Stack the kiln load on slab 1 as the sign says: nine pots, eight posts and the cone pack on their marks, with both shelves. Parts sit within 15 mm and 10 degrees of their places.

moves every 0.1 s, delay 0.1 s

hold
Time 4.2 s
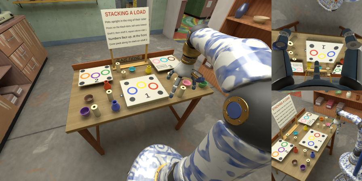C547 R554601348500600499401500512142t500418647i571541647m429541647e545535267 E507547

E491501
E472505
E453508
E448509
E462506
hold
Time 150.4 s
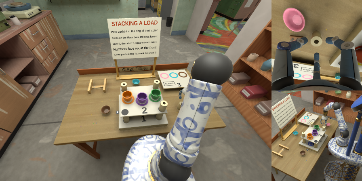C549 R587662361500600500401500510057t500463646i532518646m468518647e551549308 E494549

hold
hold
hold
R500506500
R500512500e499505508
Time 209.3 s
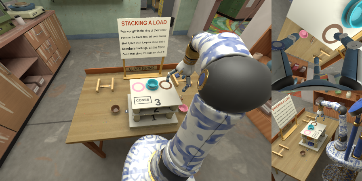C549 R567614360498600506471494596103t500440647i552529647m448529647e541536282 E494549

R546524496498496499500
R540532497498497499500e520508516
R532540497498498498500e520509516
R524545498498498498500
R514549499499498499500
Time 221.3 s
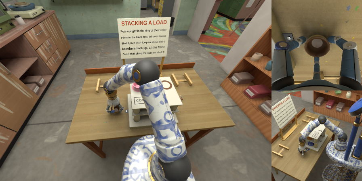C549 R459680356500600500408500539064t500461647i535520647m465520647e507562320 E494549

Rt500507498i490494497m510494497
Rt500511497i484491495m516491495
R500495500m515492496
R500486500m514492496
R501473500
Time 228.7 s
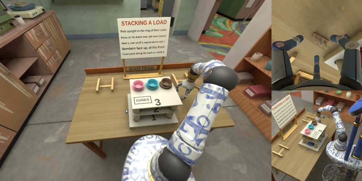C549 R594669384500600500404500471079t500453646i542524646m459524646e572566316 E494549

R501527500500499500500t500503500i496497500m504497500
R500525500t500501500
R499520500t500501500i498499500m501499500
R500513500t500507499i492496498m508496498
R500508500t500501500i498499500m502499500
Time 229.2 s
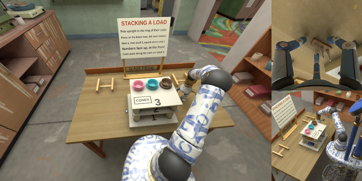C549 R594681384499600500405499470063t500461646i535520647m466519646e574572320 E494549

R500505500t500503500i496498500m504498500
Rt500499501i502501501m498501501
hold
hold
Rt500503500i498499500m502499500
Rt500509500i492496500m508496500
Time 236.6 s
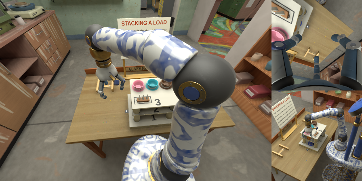C549 R467601337500600501401500489089t500447646i546526646m454526646e528536283 E494549

hold
hold
hold
hold
hold
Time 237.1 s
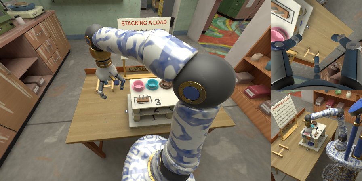C549 R467601338500600501401500489089t500447646i546526646m454526646e528536283 E494549

done
